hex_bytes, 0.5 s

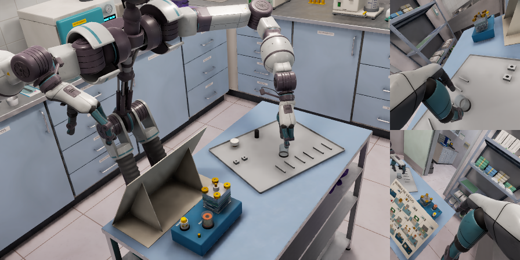R -362 611 1002, 0 100 1, 93 0 -37, 119, tips 21 -14 152, 30 130 154, 6 130 155. L 306 991 1454, 0 100 1, -5 -1 100, 33, tips 21 -21 153, 21 -94 154, 9 -55 92. Base. Camera 1075, -5 53 85, 100 8 0

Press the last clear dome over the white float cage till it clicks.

8008008008008008000008008008008008008008008008007FF7F090F81F81B800B96800800800800800800800800800800800800
